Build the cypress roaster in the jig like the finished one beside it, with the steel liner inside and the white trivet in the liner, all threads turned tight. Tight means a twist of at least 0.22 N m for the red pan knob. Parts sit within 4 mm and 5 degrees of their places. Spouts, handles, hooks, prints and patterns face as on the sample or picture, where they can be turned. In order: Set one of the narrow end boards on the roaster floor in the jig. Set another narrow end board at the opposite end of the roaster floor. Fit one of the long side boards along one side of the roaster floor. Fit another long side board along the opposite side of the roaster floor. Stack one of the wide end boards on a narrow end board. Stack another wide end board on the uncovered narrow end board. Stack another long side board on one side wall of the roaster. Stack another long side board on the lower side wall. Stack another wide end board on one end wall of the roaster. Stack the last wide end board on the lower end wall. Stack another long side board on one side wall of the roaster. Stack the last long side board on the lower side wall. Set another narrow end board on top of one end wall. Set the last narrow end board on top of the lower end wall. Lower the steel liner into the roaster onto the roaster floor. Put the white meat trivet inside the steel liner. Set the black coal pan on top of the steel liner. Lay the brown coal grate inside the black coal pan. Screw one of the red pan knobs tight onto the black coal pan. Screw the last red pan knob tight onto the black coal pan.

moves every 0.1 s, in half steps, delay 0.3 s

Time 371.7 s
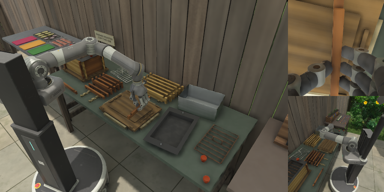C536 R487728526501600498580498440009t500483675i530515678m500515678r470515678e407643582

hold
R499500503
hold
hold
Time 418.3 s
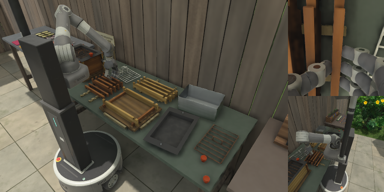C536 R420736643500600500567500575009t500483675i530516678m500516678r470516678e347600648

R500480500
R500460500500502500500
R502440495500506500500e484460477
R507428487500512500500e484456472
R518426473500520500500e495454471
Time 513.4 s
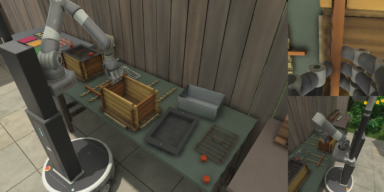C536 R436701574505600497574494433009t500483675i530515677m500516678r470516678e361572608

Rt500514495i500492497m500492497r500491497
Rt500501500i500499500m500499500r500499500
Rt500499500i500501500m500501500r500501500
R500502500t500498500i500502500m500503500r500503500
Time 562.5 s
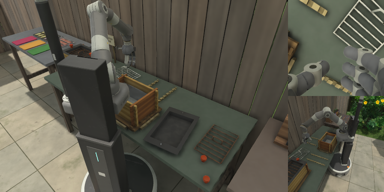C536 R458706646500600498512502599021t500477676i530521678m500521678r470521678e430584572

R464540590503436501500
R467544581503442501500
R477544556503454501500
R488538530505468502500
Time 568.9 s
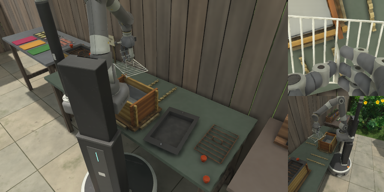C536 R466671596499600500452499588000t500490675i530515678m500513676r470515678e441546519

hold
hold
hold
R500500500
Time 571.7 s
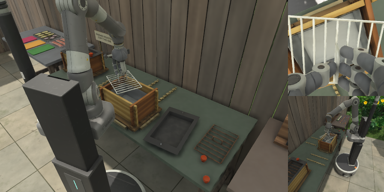C536 R456671551500600500459500591000t500490675i530515678m500513676r470515678e426546475

R507472496500488500500
R511480495500482500500
R514498493500474500500
R521512492500470500500
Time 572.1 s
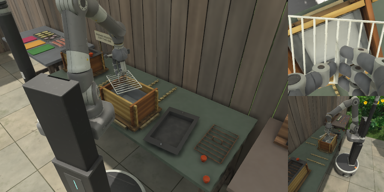C536 R457669550500600500456500590000t500490675i530515678m500513676r470515678e426545473

R524518490500470500500
R521520489500470500500
R516520492500474500500
R511526495500482500500
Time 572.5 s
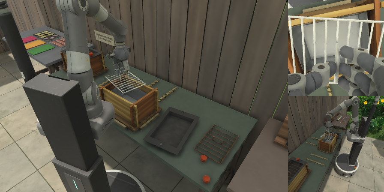C536 R461670549500600500439500579000t500490675i530515678m500513676r470515678e427546474

R507530496500490500500
R504518498
R500504500
hold
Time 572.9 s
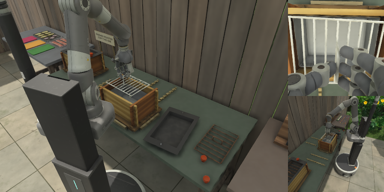C536 R464676547500600500427500568000t500490675i530515678m500513676r470515678e429547477

hold
R498508501500498500500
R497520499500496500500
R497532499
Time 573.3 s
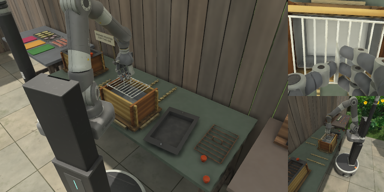C536 R464677547500600500426500567000t500490675i530515678m500513676r470515678e429547478

R498538501
R500544500
R502548499
R500552500
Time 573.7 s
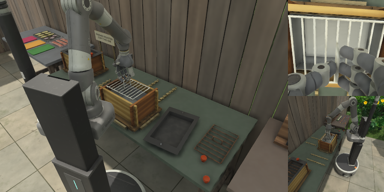C536 R463684547500600500425500566000t500490675i530515678m500513676r470515678e429549483

R499552498
R499550498
R500550500
R500550500
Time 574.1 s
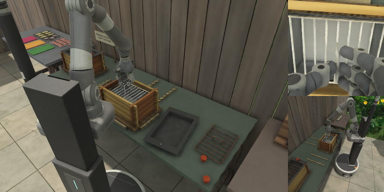C536 R464694547500600500425500566000t500490675i530515678m500513676r470515678e431552491

R502550499e506524539
R500550500
R498550501
R500544500
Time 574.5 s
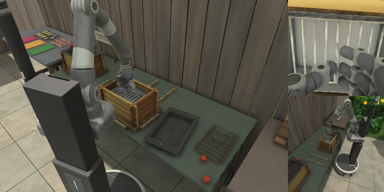C536 R464708547500600500425500566000t500490675i530515678m500513676r470515678e433557500

R502536499
R501522497
R501512497
R502506499
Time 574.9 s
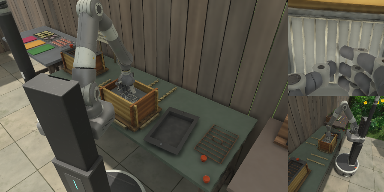C536 R464717547500600500425500566000t500490675i530515678m500513676r470515678e436563508

R502506499
hold
R500500500
hold
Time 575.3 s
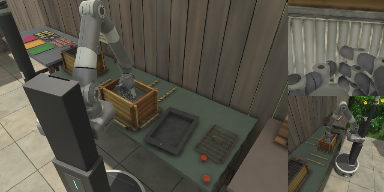C536 R464720547500600500425500566000t500490675i530515678m500513676r470515678e437564509

hold
R500500500t500509496m500487494r500500501
Rt500503499i500499500m500496498r500500501
Rt500499500i500501500m500501500r500501500
Rt500498500i500502500m500502500r500502499
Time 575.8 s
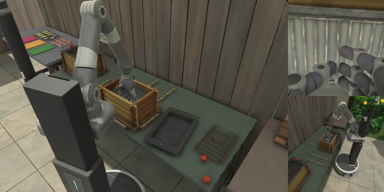C536 R464721547500600500425500566001t500489675i530515679m500514676r470515679e437565509

Rt500497500i500504500m500503500r500503499
Rt500496500i500505500m500503500r500505500
Rt500489500i500505500m500508501r500505500
Rm500506501r500503500
Rm500502501
hold
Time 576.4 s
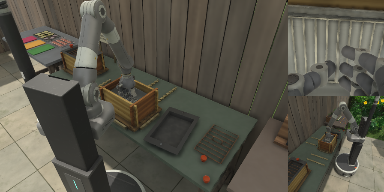C536 R464721547500600500425500566011t500484675i530520679m500519677r470520678e437565509

R500490500t500492501i500507500m500506501r500507500
R500472500t500484500i500515499m500515500r500516500
R499456498t500477500i500522499m500523500r500523500
R501446497500498500500t500473500i500525500m500525500r500525500
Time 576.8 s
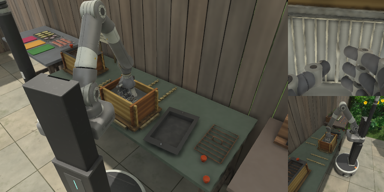C536 R464721547500600500425500566021t500477675i530522679m500521677r470521678e437564509

R504436496t500472500i500527500m500527500r500526500
R512422489t500473500i500526500m500526500r500526500
R528416479497498499500
R547424465497496499500
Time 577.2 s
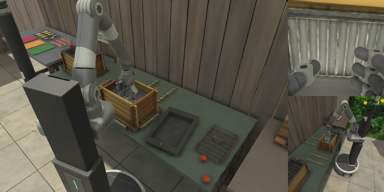C536 R464709547500600500424500565080t500448676i530552679m500551678r470551678e434558500

R565444452497496499500
R579468440497496499500e514488466
R585488437498496496500t500498500
R585500437498496496500
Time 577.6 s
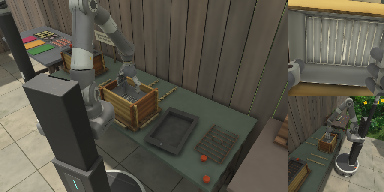C536 R474692539500600500423501563115t500430676i530569678m500568678r470569678e434550486

R584504435497496499500
R586506434497496499500
R584506435498496496500
R584506435498496496500
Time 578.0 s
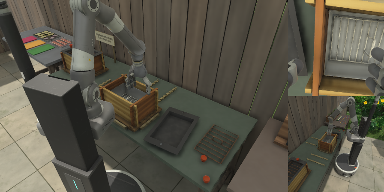C536 R490691527502600499421502561116t500429676i530569678m500568678r470569678e440550483

R584506435498496496500
R585506437498496496500
R583510438498496496500
R580524437498494496500e551522512
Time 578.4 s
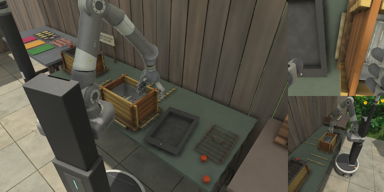C536 R509692513503600498419503558117t500429676i530569678m500568678r470569678e449551482

R573542445498494496500
R562564453498496496500
R546584463499496498500
R532596475
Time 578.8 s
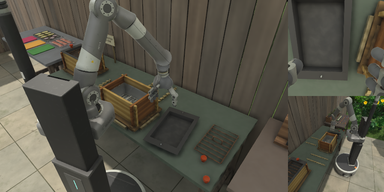C536 R527697499504600497416505555117t500429676i530569678m500568678r470569678e460556484

R520600486
R511600495
R504590498500498496500
R500570500
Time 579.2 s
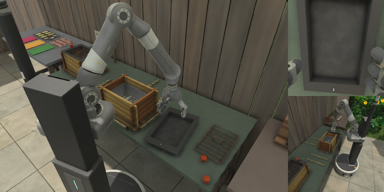C536 R536715491505600496415506553117t500429676i530569678m500568678r470569678e478568487

R496542502
R497518504
R498504501500500500500
hold
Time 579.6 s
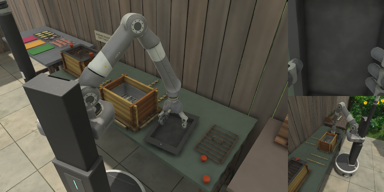C536 R537734491506600496415507552117t500429676i530569678m500568678r470569678e487577489

hold
R501512502
R500528500e513520509
R500536500
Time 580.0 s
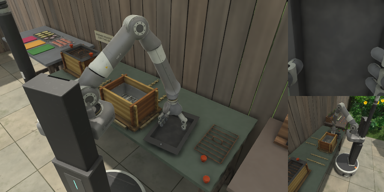C536 R537734491506600496415507552117t500429676i530569678m500568678r470569678e487578490

R498538501
R500534500
R500528500
R500516500
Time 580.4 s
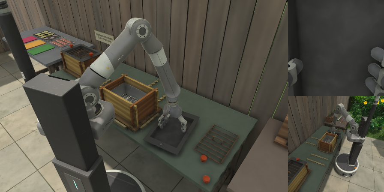C536 R537742491506600496415507552117t500429676i530569678m500568678r470569678e491583491

hold
hold
R500502500t500496500i500504500m500504500r500504500
R502502499t500489500i500511500m500513500r500511500
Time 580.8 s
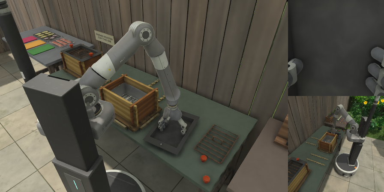C536 R537745491506600496415507552117t500429676i530569678m500569678r470569678e493586491

Rt500480500i500524499m500520500r500524499
R502502499i500523498m500518499r500523498
Rt500481497i500518496m500514498r500519496
Rt500478493i500519493m500513496r500519493
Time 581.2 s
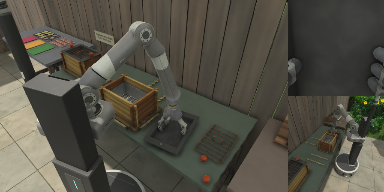C536 R538745491506600496415507552133t500426680i530583680m500581680r470582680e494586491

R501506497t500475490i500519491m500513495r500520491
Rt500471488i500520490m500514494r500520490
Rt500469487i500516491m500513494r500517490
Rt500467487i500521487m500514493r500521487
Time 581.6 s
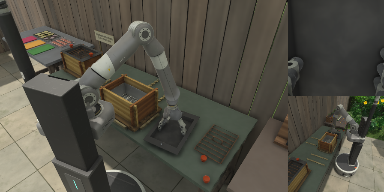C536 R538744491508600496415509552136t500428682i530588681m500587679r470587681e493585492

Rt500466487i500523486m500515493r500523486
R501508497t500466486i500524484m500516492r500524484
Rt500465486i500525483m500517492r500525483
Rt500463485i500523483m500518491r500523483
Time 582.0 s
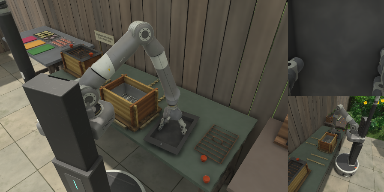C536 R538744491507600496415508552136t500428681i530588681m500588679r470587682e493585491

Rt500462484i500526483m500519491r500527483
Ri500527484m500519491r500527484
R500508500t500459483i500528485m500519491r500528485
R500508500t500457482m500519490r500528485
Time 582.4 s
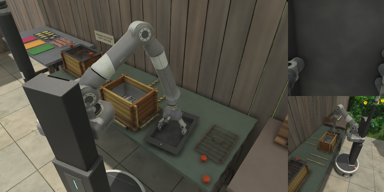C536 R538744490508600495415509552136t500430681i530588677m500589678r470587677e493585492

R501508497t500456481i500527486m500519490r500528485
R501508497t500454480i500527486m500519490r500526486
Rt500453480i500525487m500519490r500527486
Rt500451479i500526486m500519490
Rt500450478r500527485
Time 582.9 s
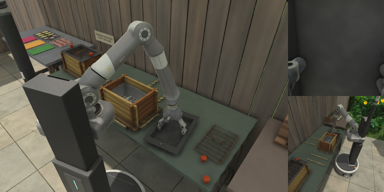C536 R539744490509599495415510552135t500433681i530591676m500591678r470591676e492585492

Rt500449477m500520489r500528485
R501508497t500448476i500527486
Rt500447476
Rt500447475m500521489
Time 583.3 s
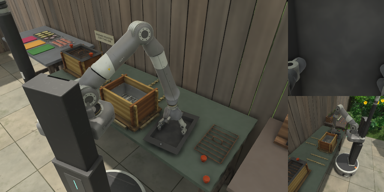C536 R539744490508600495415510552135t500432681i530591676m500591678r470591677e493585492

Ri500528484r500529483
Rt500447475i500529483m500523488r500530482
Rt500447475r500531482
Ri500530482m500524487r500531481
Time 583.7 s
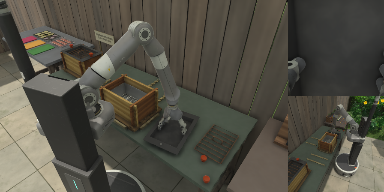C536 R539744490508600495415509552136t500431681i530590678m500590678r470590678e493585492

Rr500532481
R501508497t500447474i500531481m500525486r500533480
Rm500526486
Ri500532480m500526485
Rm500527485r500534479
R502508499t500446474i500533480r500535479
Rm500528484r500535478
Ri500533480r500535478
R501508497i500534479m500528484r500535476
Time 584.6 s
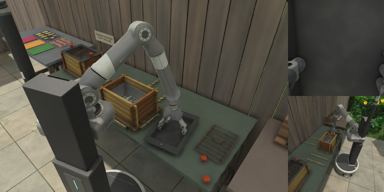C536 R539744490508600495415509552135t500432681i530590678m500590678r470590678e493585491

Rm500529484r500536475
Rt500445473m500529483r500535475
Ri500535479m500529483r500535475
Rt500444473m500529482r500533476
